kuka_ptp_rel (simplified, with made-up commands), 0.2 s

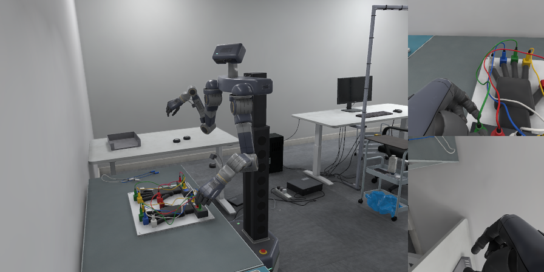R joints 94 42 -37 136 50 -105 -42, 322 -446 1075, 20 -61 -77, 95 31 0, 12, tips 15 28 124, 15 65 126, 6 44 74, -10 40 67, -21 39 60. L joints 82 20 -28 88 48 -78 -11, 419 475 842, 26 -44 -86, -86 -50 -1, 7, tips 15 -31 124, 16 -63 125, 7 -43 71, -10 -40 66, -21 -38 58. Torso joints 581. Base. Camera 773 1620 1451, -31 -92 -25, -94 33 -4

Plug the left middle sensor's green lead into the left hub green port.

R: GRIP(11.7)
L: PTP_REL {A1 0.06, A2 0.01, A3 0.05, A4 -0.11, A5 0.06, A6 -0.01, A7 -0.15}
L: GRIP(6.5)
L: SET_middle({middle_x 0.1, middle_y 0.2, middle_z 1.9})
